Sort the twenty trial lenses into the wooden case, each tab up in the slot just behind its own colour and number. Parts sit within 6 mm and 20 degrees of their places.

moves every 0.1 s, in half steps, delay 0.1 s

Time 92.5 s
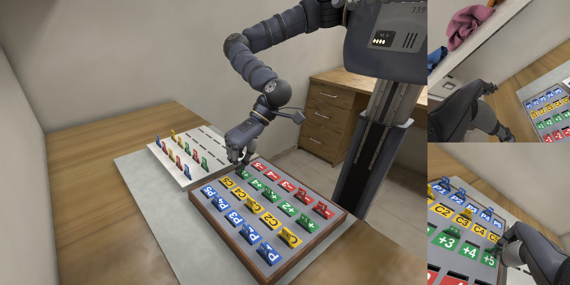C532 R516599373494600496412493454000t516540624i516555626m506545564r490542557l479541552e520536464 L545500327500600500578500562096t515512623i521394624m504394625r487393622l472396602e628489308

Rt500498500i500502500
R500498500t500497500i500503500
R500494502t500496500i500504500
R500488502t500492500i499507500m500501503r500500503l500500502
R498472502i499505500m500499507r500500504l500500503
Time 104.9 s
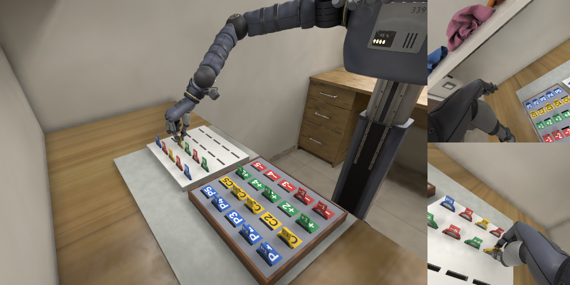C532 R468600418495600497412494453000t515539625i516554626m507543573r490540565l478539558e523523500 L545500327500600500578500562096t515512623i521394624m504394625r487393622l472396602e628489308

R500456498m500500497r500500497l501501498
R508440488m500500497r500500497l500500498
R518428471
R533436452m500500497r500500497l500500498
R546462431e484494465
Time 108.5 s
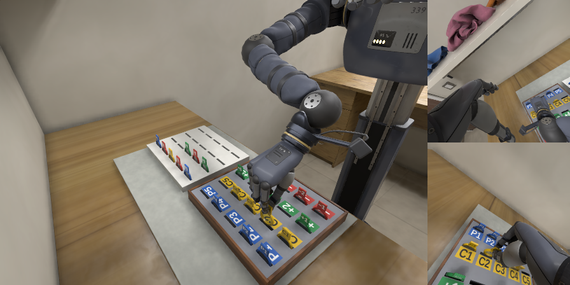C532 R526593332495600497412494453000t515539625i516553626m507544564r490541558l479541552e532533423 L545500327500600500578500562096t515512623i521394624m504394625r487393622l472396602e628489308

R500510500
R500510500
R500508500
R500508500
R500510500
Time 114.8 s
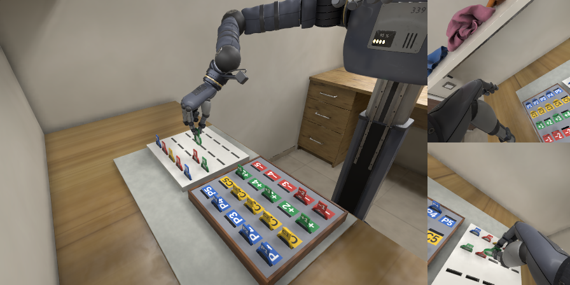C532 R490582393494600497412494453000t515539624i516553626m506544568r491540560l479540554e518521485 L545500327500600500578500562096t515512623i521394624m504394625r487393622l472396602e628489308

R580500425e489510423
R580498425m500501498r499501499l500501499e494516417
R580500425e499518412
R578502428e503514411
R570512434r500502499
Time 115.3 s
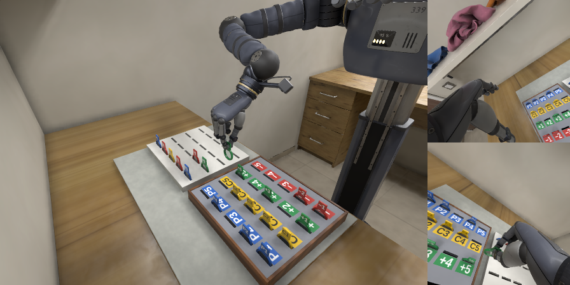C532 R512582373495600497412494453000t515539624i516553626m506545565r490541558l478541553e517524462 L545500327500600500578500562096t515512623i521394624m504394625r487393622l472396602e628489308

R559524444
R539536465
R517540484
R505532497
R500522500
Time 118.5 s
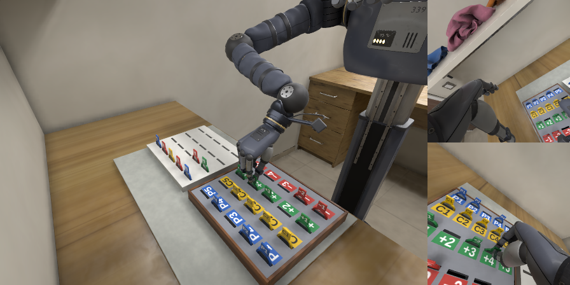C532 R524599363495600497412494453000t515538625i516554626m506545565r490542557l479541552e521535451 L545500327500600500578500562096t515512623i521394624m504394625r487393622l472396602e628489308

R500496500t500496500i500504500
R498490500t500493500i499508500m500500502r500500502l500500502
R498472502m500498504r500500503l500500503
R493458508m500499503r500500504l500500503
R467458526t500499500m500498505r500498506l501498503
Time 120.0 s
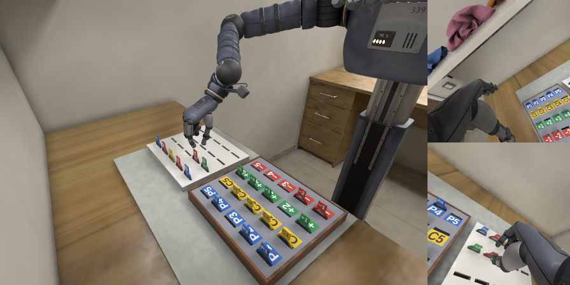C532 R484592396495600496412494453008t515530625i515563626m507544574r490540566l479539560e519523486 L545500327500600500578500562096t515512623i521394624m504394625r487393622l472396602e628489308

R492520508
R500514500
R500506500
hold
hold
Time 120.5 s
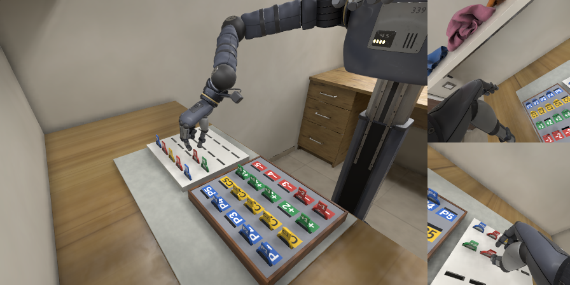C532 R483595397495600497412494453008t515530625i515563626m507544574r490540566l479539560e519524487 L545500327500600500578500562096t515512623i521394624m504394625r487393622l472396602e628489308

hold
hold
R500512498t500505500i500494500
R500524498t500506500
R500524498t500506500i501493500
R500518500t500506500i501493500
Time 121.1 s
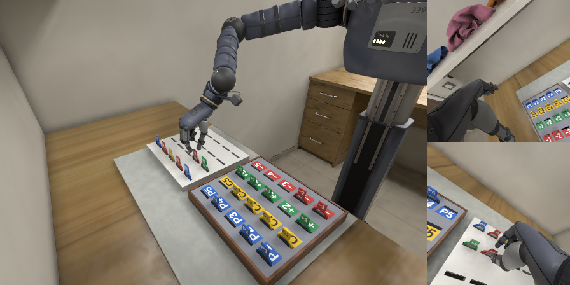C532 R483598396495600497412494453001t515535625i516558626m507544574r490540566l479539560e519526486 L545500327500600500578500562096t515512623i521394624m504394625r487393622l472396602e628489308

R500512500t500505500i501493500
R502508500t500506500
Rt501503498i501495498
R500500500t501508496i501492497m500500498r500500498l500500498
R500492500t501510496m500500497r500500497l501500497
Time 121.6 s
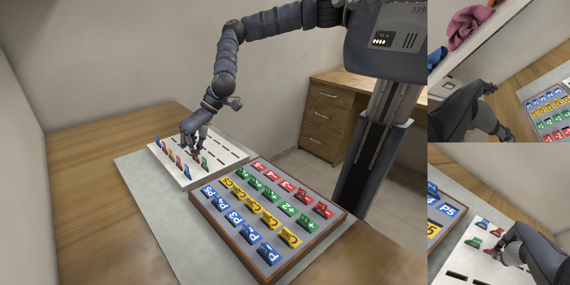C532 R483600396495600497412494453000t515537625i517552626m507544574r490540566l479539560e519527485 L545500327500600500578500562096t515512623i521394624m504394625r487393622l472396602e628489308

R500482500t501510497i500495498m500500497
R500466500m500500497r500500497l501501497e497480507
R504448499i501497499m500500497r500500497e495472507
R521432493e495468507
R542428487t502511497m500500497r500500497l500500498e497476503
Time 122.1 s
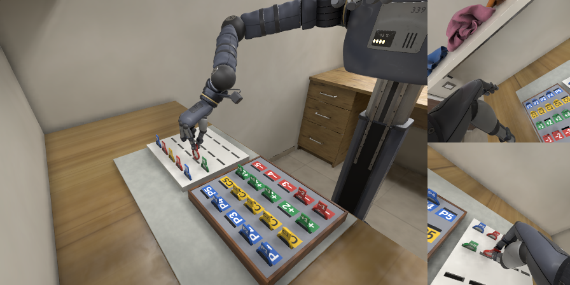C532 R483591396495600496412494453000t514536625i517550625m507544569r490540561l479540555e518521487 L545500327500600500578500562096t515512623i521394624m504394625r487393622l472396602e628489308

R567448479e496488493
R586474473m500500497r500501498l500501498e495500479
R593490467e494510464
R593498467e493512460
R596502469t502510497m500501498r499501499l500501499
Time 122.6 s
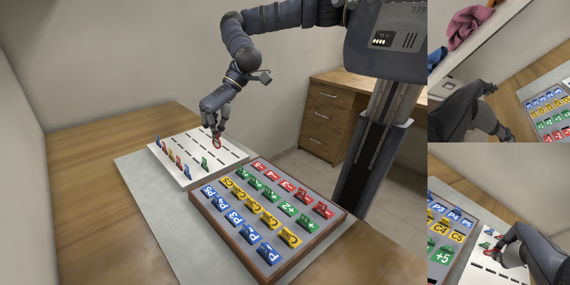C532 R504582389495600496412494453000t515536625i517550625m507544566r490541559l479541553e517521481 L545500327500600500578500562096t515512623i521394624m504394625r487393622l472396602e628489308

R594502469
R584514474
R569526479
R544536486e505522464
R519540494
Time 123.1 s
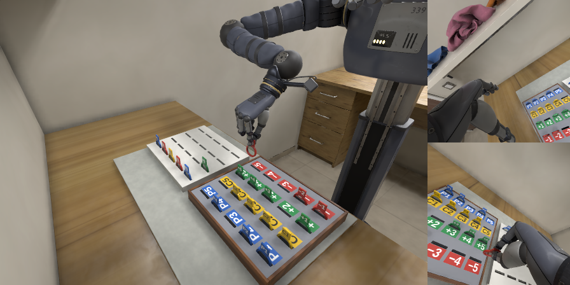C532 R527586382495600496412494453000t515536625i517550625m507545564r490542558l478542552e517528468 L545500327500600500578500562096t515512623i521394624m504394625r487393622l472396602e628489308

R504532499
R500520500
R500510500t503511497i500497499r500501499
R500504500
R500502500
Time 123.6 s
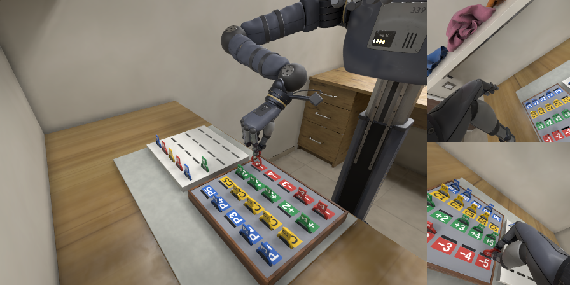C532 R528592382495600497412494453000t515537625i517551625m507545564r490542557l478542552e518530467 L545500327500600500578500562096t515512623i521394624m504394625r487393622l472396602e628489308

hold
hold
hold
R500502502
R500506502
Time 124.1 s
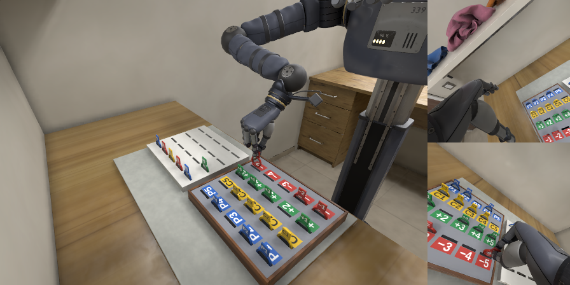C532 R528592382495600497412494453000t515537625i517551626m507545564r490542557l478542552e518531468 L545500327500600500578500562096t515512623i521394624m504394625r487393622l472396602e628489308

R500508502500502500500
R500510500
R500512500
R500512500
R500510500
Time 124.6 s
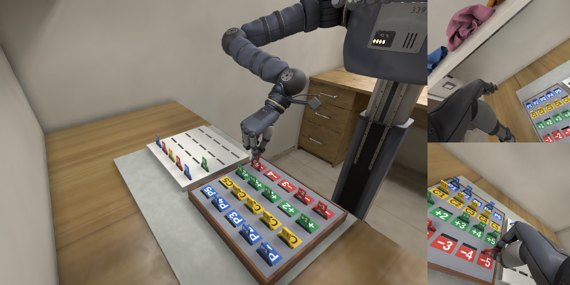C532 R528595382495600497412494454000t515537625i517551626m507545564r490542557l478542552e519532467 L545500327500600500578500562096t515512623i521394624m504394625r487393622l472396602e628489308

R500510500
R500512500
R500512500
R500510502
hold
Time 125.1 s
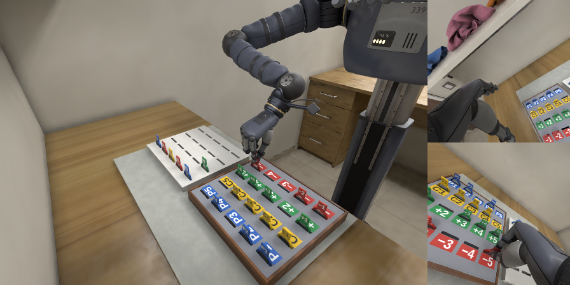C532 R528598382495600497412494454000t515537625i517551626m507545564r490542557l478542552e519534467 L545500327500600500578500562096t515512623i521394624m504394625r487393622l472396602e628489308

hold
hold
R502500500t501505499i500498500
Rt500499500i500501500
R504500501t500498500i500501500
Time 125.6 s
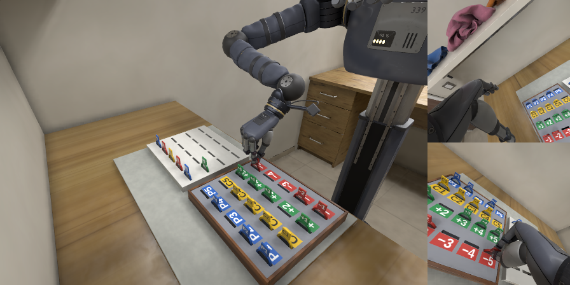C532 R528599382495600497412494454000t515537625i517553626m507545564r490542557l478542552e519534467 L545500327500600500578500562096t515512623i521394624m504394625r487393622l472396602e628489308

R505498503t500497500i500502500
R502496502t500496500i499503501
R500490500t500492500i499510500m500499503r500500502l500499502
R498474500t500494499i499510499m500499506r500500504e494482499
R490460502t500498500i499507499m500498505r500499504l501498503
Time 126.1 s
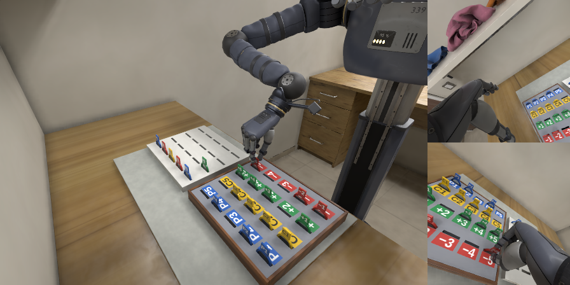C532 R528596382495600496412494454008t515530625i516561626m507544567r490542559l478541553e519532468 L545500327500600500578500562096t515512623i521394624m504394625r487393622l472396602e628489308

R462460504m500498504l500499502
R432468507t500501500m500499504r500498504
R411480507i500499500m500500502l500500502
R404492509m500500502r500499503e497474531
R399500508m500501502r500500502
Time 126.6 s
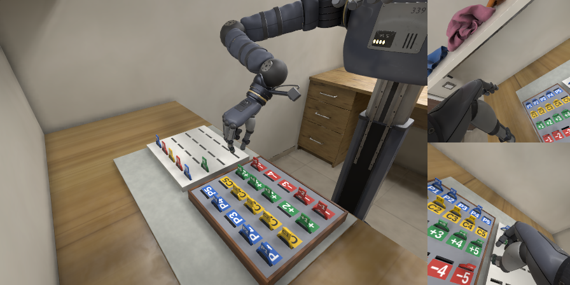C532 R510589384495600497412494454008t515530625i515564626m507542572r490540564l478540557e517525475 L545500327500600500578500562096t515512623i521394624m504394625r487393622l472396602e628489308

R404506509r500500502l500500502
R422514507500498502500
R442520506
R468522503l501500501
R490520500
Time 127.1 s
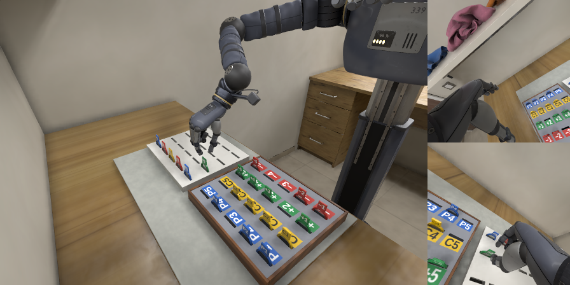C532 R490593386495600497412494453008t515530624i515563626m507543574r490540566l478540559e517525477 L545500327500600500578500562096t515512623i521394624m504394625r487393622l472396602e628489308

R500514500
Rl500499501
R500502500
hold
hold
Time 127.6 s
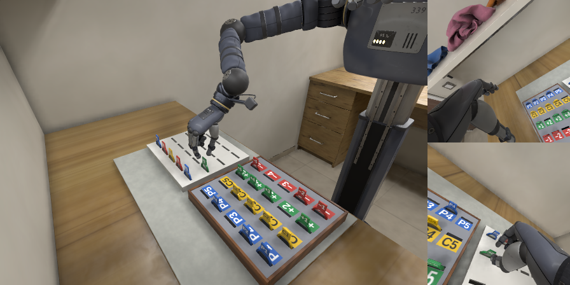C532 R490595386495600497412494453008t515530624i515563626m507543574r490540566l478539560e517526477 L545500327500600500578500562096t515512623i521394624m504394625r487393622l472396602e628489308

hold
R500512500t500505500i501494500
R500522500
R500524500t500505500i501494500
R500518498t500505500i501494500e500504492
R502512500t500505500i501494500e499498494
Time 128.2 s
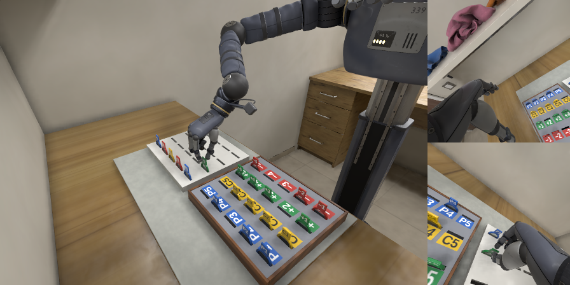C532 R490599386495600497412494453000t515535624i516557626m507543574r490540566l478539560e518528476 L545500327500600500578500562096t515512623i521394624m504394625r487393622l472396602e628489308

R502506500t500505500i500494499
Rt500502500i500497499
R500498500t500505498i500494498m499500499r500500499l501501499
R500492500t501508497i502491497m500500497r500500497l501500497
R500482500
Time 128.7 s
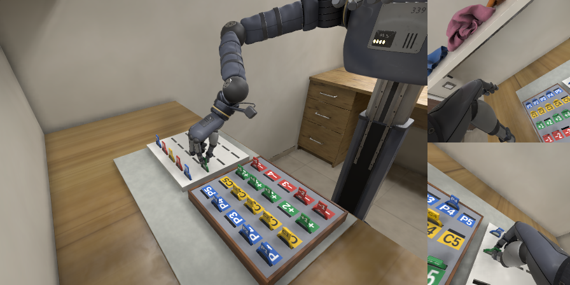C532 R490600385495600497412494453000t515538625i516553626m506543573r490540566l479539559e518527476 L545500327500600500578500562096t515512623i521394624m504394625r487393622l472396602e628489308

R500462500t501508497m500500497r500500497l501500497
R503444497i501491497m500500497r500500497l501500497
R520430481m500500497r500500497
R541428462t501508498m500500497r500500497l500500498
R561450442e493484448
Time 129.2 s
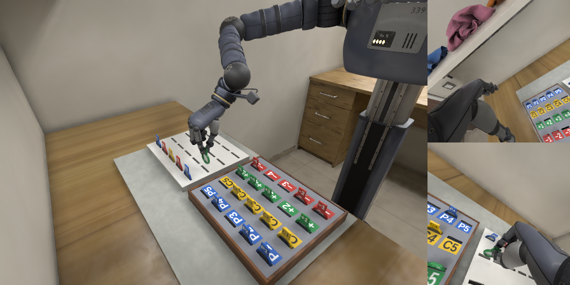C532 R493586383494600497412493453000t515538624i517552626m506543568r490540561l479539555e516522475 L545500327500600500578500562096t515512623i521394624m504394625r487393622l472396602e628489308

R573478429m500500497r500501498l500501498e496496427
R578494426e503508418
R580498425e508512414
R580500425m500501499r500501499l500501499e513512411
R580500427e519510410
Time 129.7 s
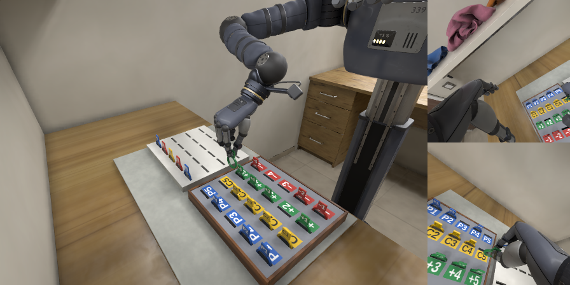C532 R514582363495600497412494453000t515538625i517552626m506544565r490540559l479540553e518524452 L545500327500600500578500562096t515512623i521394624m504394625r487393622l472396602e628489308

R580500427
R578502428r499501499
R571512433
R559522444e537518433
R537536465e528516457
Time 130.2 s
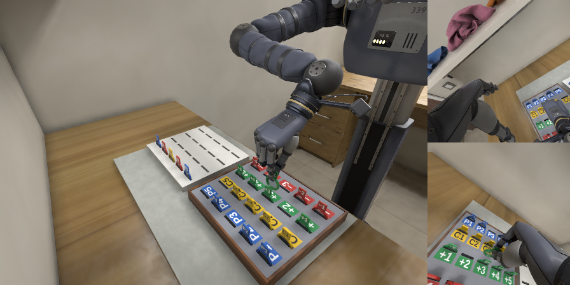C532 R535583344495600497412494453000t515538625i517552626m506544565r490542558l479541552e527528429 L545500327500600500578500562096t515512623i521394624m504394625r487393622l472396602e628489308

R517540484
R505534497
R500522500
R500510500
R500504500
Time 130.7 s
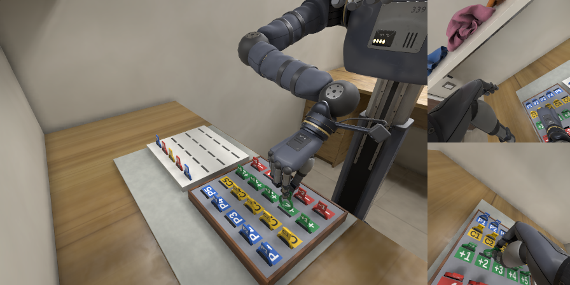C532 R538592340495600497412494453000t515538625i517552626m506544565r490542557l478541552e529532427 L545500327500600500578500562096t515512623i521394624m504394625r487393622l472396602e628489308

hold
hold
R500500502
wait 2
R500504500
R498508500
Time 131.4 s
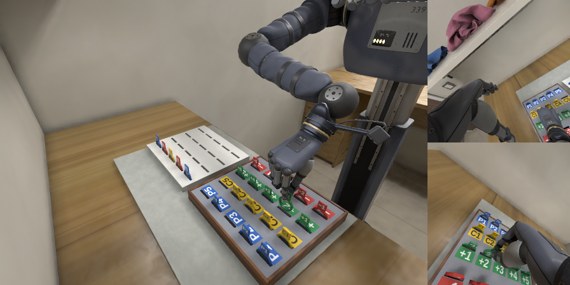C532 R538592340495600497412494453000t515538625i517552626m506544565r490542557l478541552e529532427 L545500327500600500578500562096t515512623i521394624m504394625r487393622l472396602e628489308

R498510500
R500510500
R502510500
R502510500
R500510500
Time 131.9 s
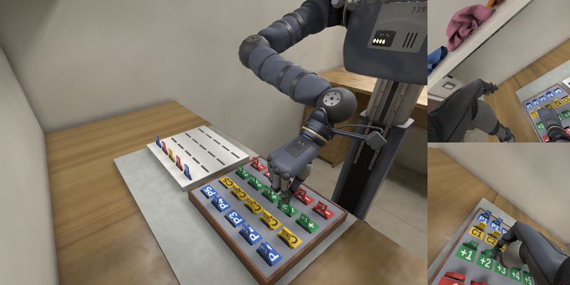C532 R538595340495600497412494453000t515538625i517552626m506544565r490542557l478541552e530534427 L545500327500600500578500562096t515512623i521394624m504394625r487393622l472396602e628489308

R500508500
R500508502
R500510502
R500510500
R500510500
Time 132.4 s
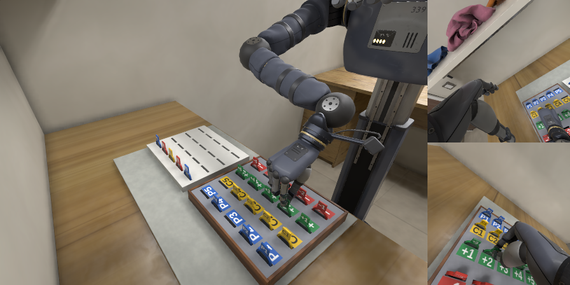C532 R538598341495600497412494453000t515538625i517552626m506544565r490542557l478541552e531535427 L545500327500600500578500562096t515512623i521394624m504394625r487393622l472396602e628489308

hold
hold
hold
Rt501504499i501496499
R502500500t500501500i500499500
R502500502t500498500i500501500
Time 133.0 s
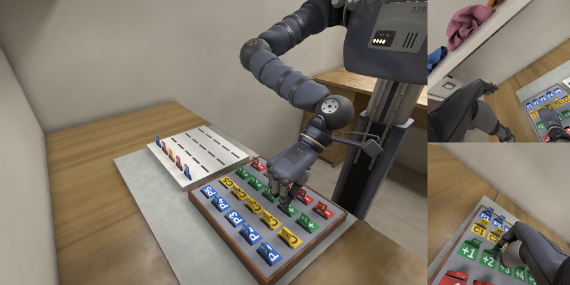C532 R538599341495600497412494453000t515538625i517553626m506544565r490542557l478541552e531536427 L545500327500600500578500562096t515512623i521394624m504394625r487393622l472396602e628489308

R502498502t500497500i499502500
R502496502t500496500i499504500
R500490500t500493499i498512499m500499502r500500502l500500502
R498474502i498516499m500499505r500498503e492482500
R493458508t500497500i499511498m500499507r500499506l500498505e485472505
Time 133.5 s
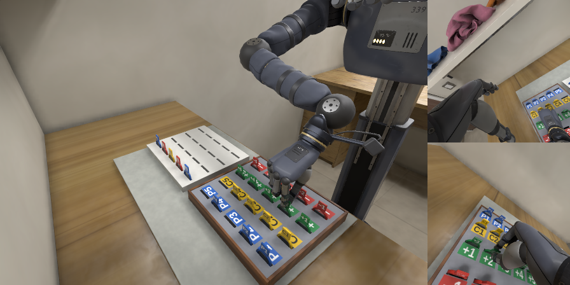C532 R538597341495600497412494453004t515531624i516557626m506544566r490542559l478541553e530534427 L545500327500600500578500562096t515512623i521394624m504394625r487393622l472396602e628489308

R471458527i499504500m500498504l500499503e474474530
R445466549i500498500m500499503r500500504l500500503e463476557
R430482562m500500502l501500502e461480574
R423494568i500498500r500500502e466486579
R421498570e471488584
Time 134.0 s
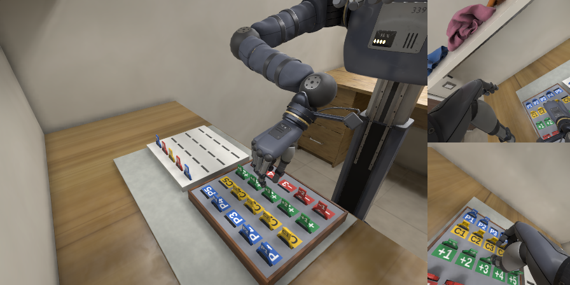C532 R526589352495600497412494453008t515530625i515564625m507542572r490540565l478540558e521528443 L545500327500600500578500562096t515512623i521394624m504394625r487393622l472396602e628489308

R423498568m500501502r500500501l500500501e477486581
R423500568l500500501e481484582
R423500570e487486581
R421500570e492486575
R421502570e496486575
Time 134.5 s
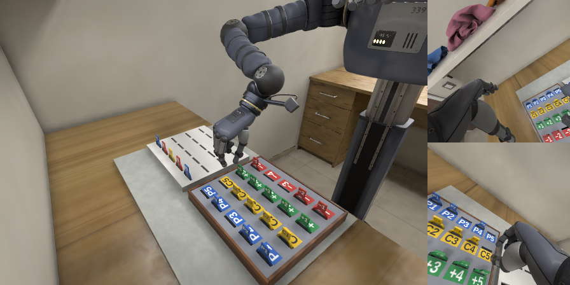C532 R504588371495600497412494453009t515530625i515563625m507543574r490540566l478539559e516524465 L545500327500600500578500562096t515512623i521394624m504394625r487393622l472396602e628489308

R421500570e499484572
R423500568
R425500568
R423500568
R421500570
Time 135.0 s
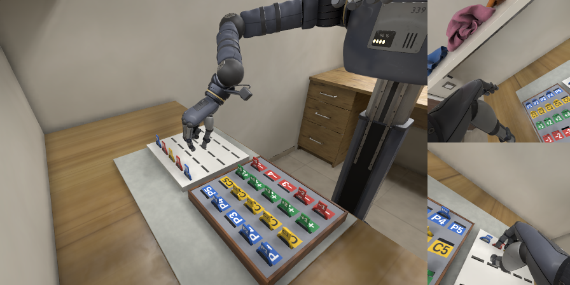C532 R483589390495600497412494453009t515530625i515563625m507543574r490540566l478539559e517521483 L545500327500600500578500562096t515512623i521394624m504394625r487393622l472396602e628489308

R421500570e507484541
R423500568
R423498568
R423502568
R425506568
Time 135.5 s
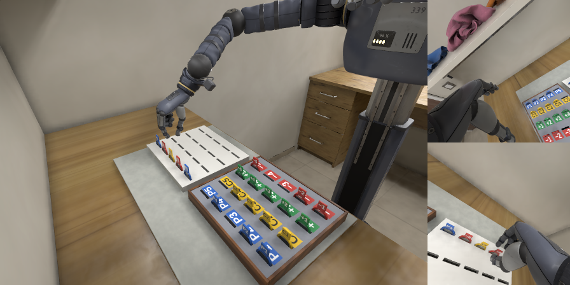C532 R461589409495600497412494453009t515530625i515563625m507543574r490540566l478539559e519518492 L545500327500600500578500562096t515512623i521394624m504394625r487393622l472396602e628489308

R438514554
R454520541
R476522522
R493520508e499504494
R500512500e499498496
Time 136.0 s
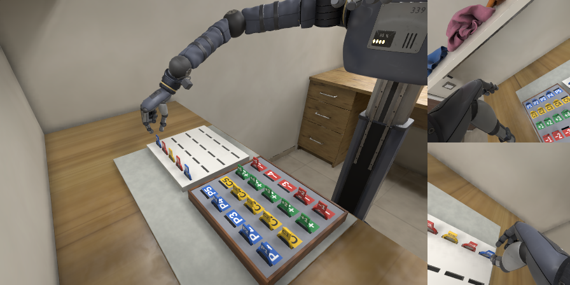C532 R448594421495600497412494453009t515530625i515563625m507543574r490540566l478539559e520520493 L545500327500600500578500562096t515512623i521394624m504394625r487393622l472396602e628489308

R500506500
hold
hold
hold
R502512498t500506500i500495500
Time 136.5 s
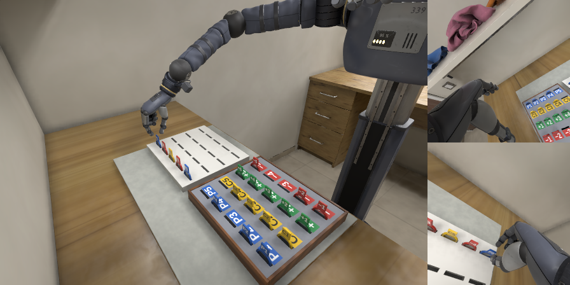C532 R448595421495600497412494453009t515530625i515563625m507543574r490540566l478539559e520519492 L545500327500600500578500562096t515512623i521394624m504394625r487393622l472396602e628489308

R499522496
R500524498t500506500i500495500
R500518500t500506500i501495500
R500512500t500506500i501495500
R500506500t500506500i501494500
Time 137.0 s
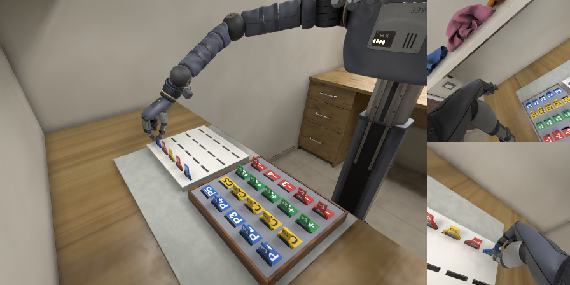C532 R448600420495600497412494453000t515538625i516556626m507543574r490540566l478539559e519522490 L545500327500600500578500562096t515512623i521394624m504394625r487393622l472396602e628489308

Ri500494500
R500498500t501506498i501495498m500500499
R500492500t501509496i501492496m500500497r500500497l501500498
R500484500i501494497
R500464500m500500497r500500497l501500497
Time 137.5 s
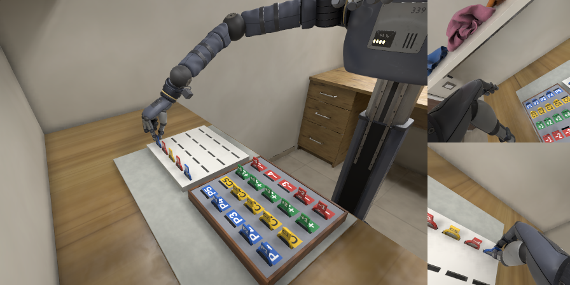C532 R448599420495600497412494453000t515540624i516554626m507544572r490540564l479539558e519521491 L545500327500600500578500562096t515512623i521394624m504394625r487393622l472396602e628489308

R503442495m500500497r500500497
R516428478t501507498m500500497l500500498
R531428454m500500497r500500497l500500498
R547450433e492482481
R555476416i501492497m500500497r500501497l501501498e488490464
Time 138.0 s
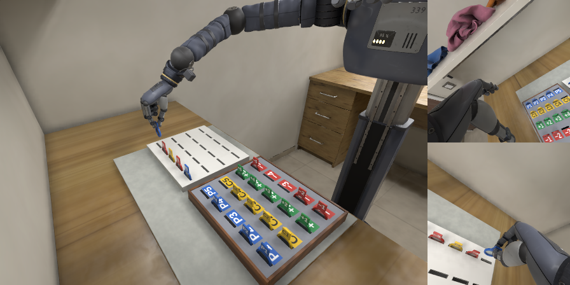C532 R454582411494600497412494453000t515541624i516555626m507544568r490540560l479540554e519516491 L545500327500600500578500562096t515512623i521394624m504394625r487393622l472396602e628489308

R560494409e488502454
R560500409e489508447
R561500411500500498500m500501498r500501499l500501499e489508441
R561500411e489502433
R560500409
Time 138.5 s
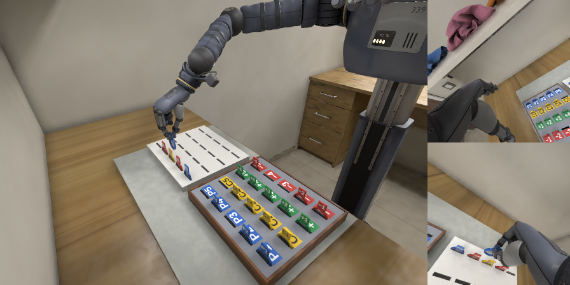C532 R471582386495600497412494453000t515540624i516555625m507545565r490541558l479541552e516517476 L545500327500600500578500562096t515512623i521394624m504394625r487393622l472396602e628489308

R560500409
R562500411
R561502413
R554510421e508508425
R545522433
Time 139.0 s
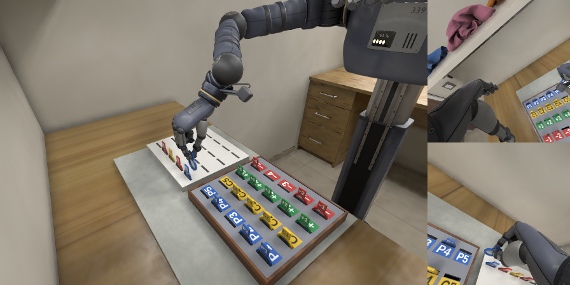C532 R487583362495600497412494453000t515540624i516555625m507545564r490542558l479541552e516520455 L545500327500600500578500562096t515512623i521394624m504394625r487393622l472396602e628489308

R528534457
R514542481
R505534495
R500522500
R500512502
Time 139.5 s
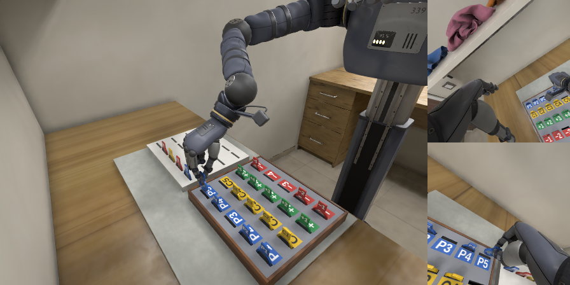C532 R491591356495600497412494453000t515540624i516555625m507545564r490542558l479541552e519525448 L545500327500600500578500562096t515512623i521394624m504394625r487393622l472396602e628489308

hold
R500500500
hold
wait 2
R500502500
R502506502
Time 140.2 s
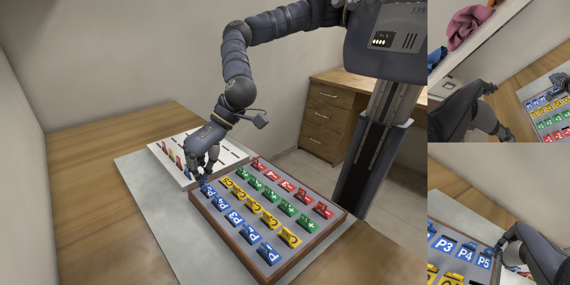C532 R491592356495600497412494453000t515540624i516555625m507545564r490542558l479541552e519525448 L545500327500600500578500562096t515512623i521394624m504394625r487393622l472396602e628489308

R502510502
R502510502
R502510500
R500510500
R500510500
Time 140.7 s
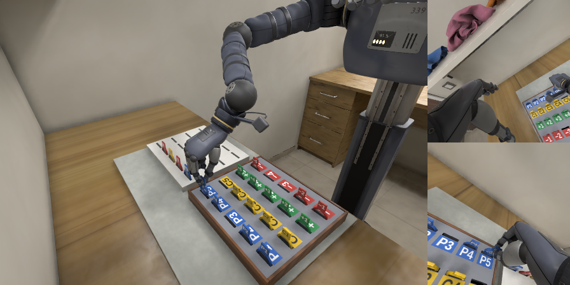C532 R491595356495600497412494453000t515540624i516555625m507545564r490542558l479541552e519527448 L545500327500600500578500562096t515512623i521394624m504394625r487393622l472396602e628489308

R500510500
R500510500
R500508500
R500508500
R500510500
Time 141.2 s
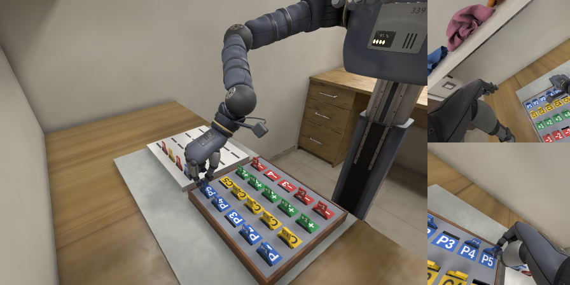C532 R491597356495600497412494453000t515540624i516555625m507545564r490542558l479541552e520528448 L545500327500600500578500562096t515512623i521394624m504394625r487393622l472396602e628489308

R500508500e501498496
R502504500
hold
hold
hold
